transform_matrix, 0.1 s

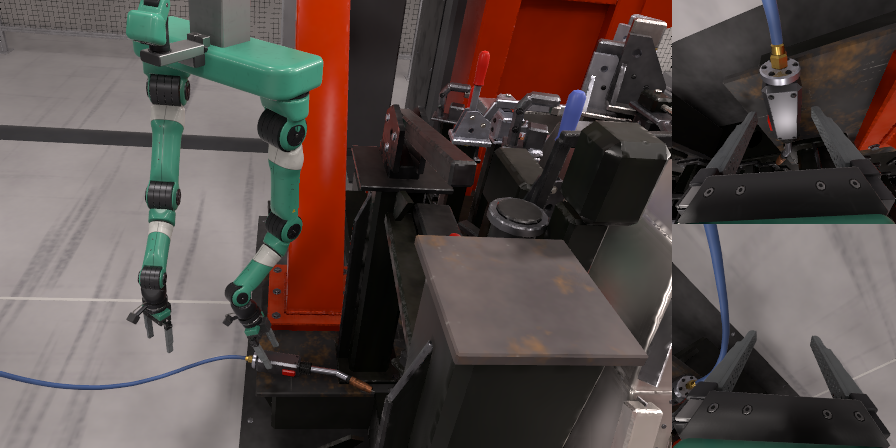R 273 -25 340, 0 0 -100, -9 -100 0, 80. L 98 261 316, -18 39 -90, -91 -41 0, 80. Base. Camera 1055 948 1571, -74 -40 -54, -52 85 9
right matrix: 0.996 -0.093 0.004 0.273 -0.093 -0.996 0.003 -0.025 0.004 -0.003 -1.000 0.340; gripper: 0.080
left matrix: 0.369 -0.912 -0.177 0.098 -0.826 -0.410 0.387 0.261 -0.426 0.003 -0.905 0.316; gripper: 0.080
base: 0.000 0.000 0.000

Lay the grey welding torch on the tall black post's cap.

right matrix: 0.996 -0.093 0.004 0.273 -0.093 -0.996 0.003 -0.025 0.003 -0.003 -1.000 0.340
left matrix: 0.366 -0.914 -0.172 0.092 -0.829 -0.405 0.387 0.274 -0.424 0.001 -0.906 0.287
